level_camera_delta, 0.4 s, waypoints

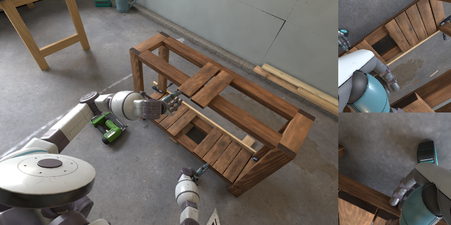R 371 1434 545, 81 0 59, 1 100 -2, 30, tips 22 32 153, 30 83 155, 5 83 154. L 94 792 692, 67 0 74, 0 -100 0, 36, tips 21 -30 153, 30 -86 155, 6 -87 155. Base. Camera 1585, 5 80 59, 100 -6 0

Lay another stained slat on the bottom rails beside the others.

R500500501500500500501t500500500i500500500m501501501 L506500507500500500495t500496500i500503500m500504500 B500500500
